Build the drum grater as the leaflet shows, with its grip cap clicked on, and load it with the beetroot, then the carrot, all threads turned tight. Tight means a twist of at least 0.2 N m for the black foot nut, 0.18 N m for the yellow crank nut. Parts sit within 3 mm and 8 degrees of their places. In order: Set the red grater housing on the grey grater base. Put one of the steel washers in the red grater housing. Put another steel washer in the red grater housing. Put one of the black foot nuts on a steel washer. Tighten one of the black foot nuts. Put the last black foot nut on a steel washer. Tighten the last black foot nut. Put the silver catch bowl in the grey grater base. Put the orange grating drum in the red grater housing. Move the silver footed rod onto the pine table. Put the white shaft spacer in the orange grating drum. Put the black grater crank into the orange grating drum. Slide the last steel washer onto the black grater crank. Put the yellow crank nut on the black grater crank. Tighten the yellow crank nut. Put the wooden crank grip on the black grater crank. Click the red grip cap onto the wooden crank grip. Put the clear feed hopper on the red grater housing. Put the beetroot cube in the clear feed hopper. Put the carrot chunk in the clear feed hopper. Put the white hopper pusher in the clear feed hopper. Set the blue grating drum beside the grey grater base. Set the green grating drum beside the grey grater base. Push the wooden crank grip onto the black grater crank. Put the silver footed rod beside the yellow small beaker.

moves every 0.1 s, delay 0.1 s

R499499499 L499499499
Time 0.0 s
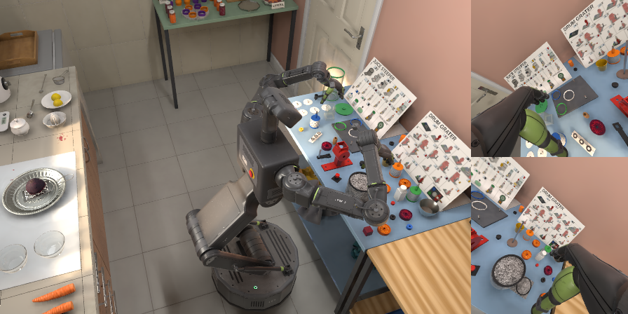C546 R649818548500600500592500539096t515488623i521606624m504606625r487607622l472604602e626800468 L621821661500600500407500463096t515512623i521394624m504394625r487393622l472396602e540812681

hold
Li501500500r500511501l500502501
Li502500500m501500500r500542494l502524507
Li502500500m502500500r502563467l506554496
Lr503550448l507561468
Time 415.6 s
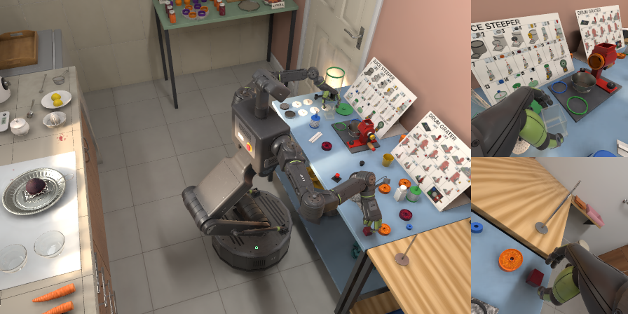C546 R649875508500600500530500405046t515516625i524577625m506577625r490540566l479539560e575823493 L637874711505587451400501492057t515490625i524418626m507419625r490460566l479461560e535845737

L499501500i500505500m500505500
Lt500496500i500505500m500505500
Lt500496500i500506500m500505500
Lt500496500i500506500m500505500
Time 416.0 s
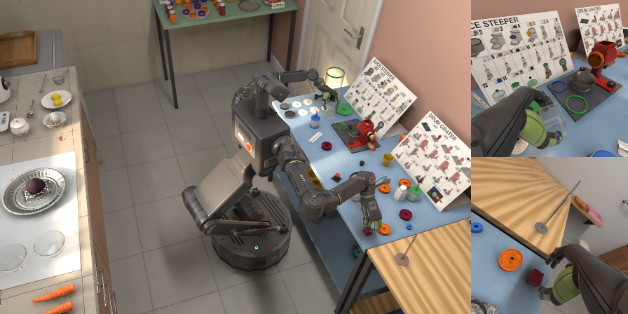C546 R649875508500600500530500405046t515516625i524577625m506577625r490540566l479539560e575823493 L637875711505587451400501492047t515486625i524424626m507425625r490460566l479461560e535846737

Lt500495500i500506500m500505500
Lt499500500i500506500m499500500
Lt500496499i499502499m500501499
Lt500490499i499503499m500504499r500500498l500499498
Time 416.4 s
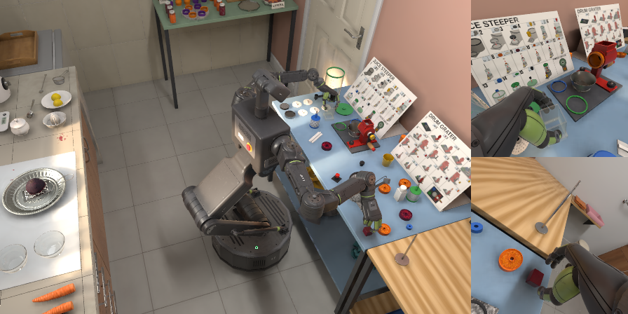C546 R649875508500600500530500405046t515516625i524577625m506577625r490540566l479539560e575823493 L637875710505587451400501492042t515486625i524429626m506428625r490460566l479461560e535846737

Lt501484497i499505498m500507498r500500497l501500497
Lt501484497i499507498l501500497
Li499509499m500508498r500500497l501500497
Li499509499r500500497
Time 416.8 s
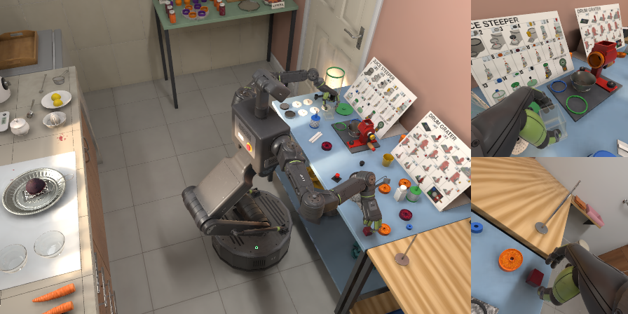C546 R649875508500600500530500405046t515516625i524577625m506577625r490540566l479539560e575823493 L637875710505587451400501492039t515483624i523428625m506429625r490460563l479461557e535846737

Lr500500497l500500498
L500500501t502484498r500500497l500500498
hold
L500500501r500499497l500499498
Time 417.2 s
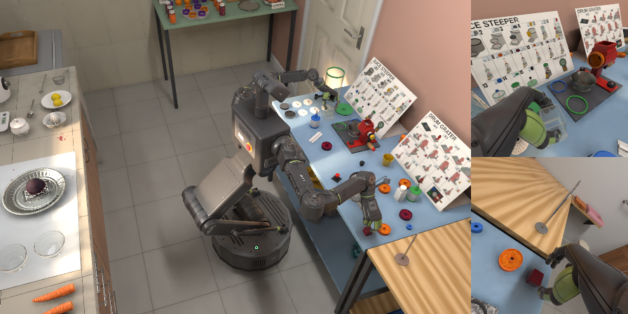C546 R649875508500600500530500405046t515516625i524577625m506577625r490540566l479539560e575823493 L637875711505587451400501492039t515484624i524429626m507429625r490460559l479461554e535846737

hold
hold
L499485500m499507498r499499499l500499499e501490502
L500469499e504483502
L501455498500499500500e507478501
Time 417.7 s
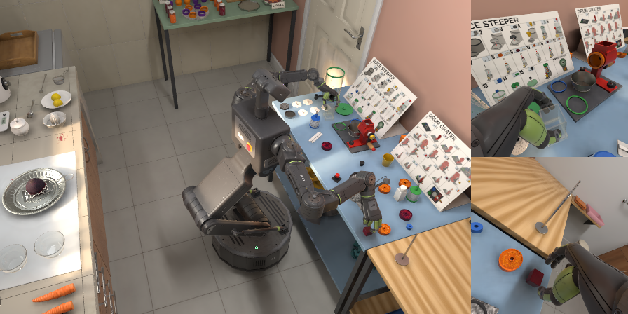C546 R649875508500600500530500405046t515516625i524577625m506577625r490540566l479539560e575823493 L637871711505587451400501491039t516483624i523429626m506429625r490459557l479459552e536842738

R499499500 L502451495499498500500r500499499l500499499e507476500
L503448494499497500500
L503449493500497500500
L505449491500497500500
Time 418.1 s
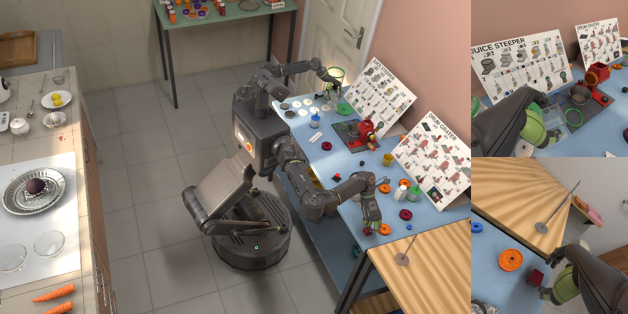C546 R649875508500600500530500405046t515516625i524577625m506577625r490540566l479539560e575823493 L639850708507587450401501488039t516483624i523429626m506429625r490458556l478458551e540832737

L507450489500497500500
L510454483500496500500
L514459476500496500500
L520467469500496500500
